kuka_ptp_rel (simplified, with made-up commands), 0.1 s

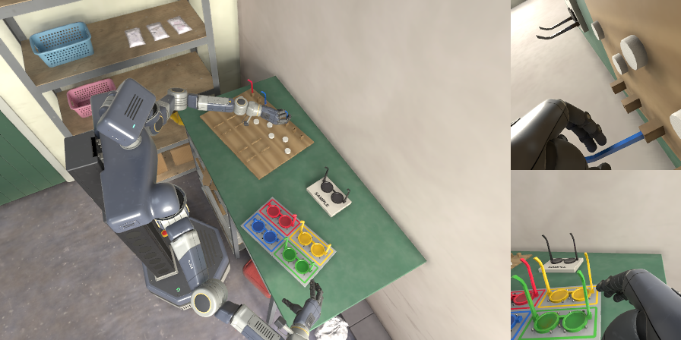R joints 79 70 -52 26 114 -102 -49, 411 -557 117, 8 75 -66, 96 12 24, 96, tips 15 -12 123, 21 106 124, 4 106 125, -13 107 122, -28 104 102. L joints 52 63 -90 69 -31 9 12, 720 243 96, 96 16 -23, -17 99 0, 19, tips 15 -29 124, 24 -64 125, 6 -64 125, -10 -40 66, -21 -39 60. Torso joints 576. Base. Camera 176 -744 1274, 20 52 -83, 93 -36 0

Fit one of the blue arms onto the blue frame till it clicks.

L: GRIP(10.4)
L: SET_thumb({thumb_x 0.0, thumb_y -2.5, thumb_z 0.0})
L: SET_index({index_x 0.0, index_y 2.5, index_z 0.0})
L: SET_middle({middle_x 0.0, middle_y 2.6, middle_z 0.0})
